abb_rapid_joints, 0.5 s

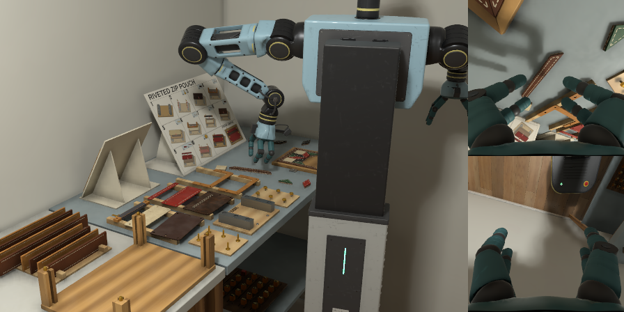R joints 29 86 -41 142 78 -86 -35, 304 -275 195, 0 0 -100, 0 100 0, 112, tips 19 -66 131, 19 66 131, -19 66 131, -19 -66 131. L joints 29 89 -86 141 -140 71 -85, 176 328 47, -11 18 -98, -88 -48 1, 48, tips 19 30 115, 19 -34 120, -19 -31 116, -19 31 117. Torso joints 841. Base. Camera -1571 -73 739, 90 25 -35, 27 -96 0
T_ROB_R: MoveAbsJ [29.2,85.5,-41.4,142.3,78.0,-85.7,-34.7], vmax, fine, tool0;
T_ROB_R: g_MoveTo 111.7;
T_ROB_R: Set_thumb [18.6,-65.9,131.1];
T_ROB_R: Set_index [18.6,65.8,131.2];
T_ROB_R: Set_middle [-18.6,65.8,131.2];
T_ROB_R: Set_ring [-18.6,-65.8,131.2];
T_ROB_L: MoveAbsJ [28.5,88.8,-86.4,140.8,-139.5,70.9,-84.8], vmax, fine, tool0;
T_ROB_L: g_MoveTo 48.0;
T_ROB_L: Set_thumb [18.6,29.7,114.8];
T_ROB_L: Set_index [18.6,-34.4,119.6];
T_ROB_L: Set_middle [-18.6,-31.4,116.5];
T_ROB_L: Set_ring [-18.6,31.4,116.6];
Set_torso [840.8];
Set_base [0.0,0.0,0.0];

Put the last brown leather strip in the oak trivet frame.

T_ROB_R: MoveAbsJ [29.2,85.5,-41.4,142.2,78.0,-85.8,-34.7], vmax, fine, tool0;
T_ROB_R: Set_thumb [18.6,-65.8,131.2];
T_ROB_R: Set_index [18.6,65.7,131.2];
T_ROB_R: Set_middle [-18.6,65.7,131.2];
T_ROB_R: Set_ring [-18.6,-65.7,131.2];
T_ROB_L: MoveAbsJ [23.8,98.3,-87.5,134.8,-140.6,43.7,-124.5], vmax, fine, tool0;
T_ROB_L: g_MoveTo 26.5;
T_ROB_L: Set_thumb [18.5,19.9,108.9];
T_ROB_L: Set_index [18.6,-22.8,108.8];
T_ROB_L: Set_middle [-18.6,-22.1,109.2];
T_ROB_L: Set_ring [-18.6,22.1,109.3];
Set_base [0.1,-0.1,0.0];
